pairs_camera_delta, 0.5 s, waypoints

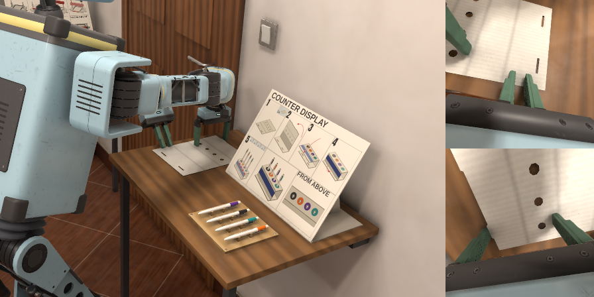R -41 -30 1943, -12 90 42, -81 16 -57, 110. L -192 -16 1881, 33 93 -15, -81 20 -54, 16. Base. Camera 849, 8 -89 -44

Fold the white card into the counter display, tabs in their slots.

R: position x=-5 y=-7 z=-8 rotation rx=-0.6 ry=-0.4 rz=+0.7 | L: position x=-1 y=+14 z=+6 rotation rx=+0.7 ry=-0.6 rz=+0.6 | base forward=+0 left=+0 turn_left=+0.0
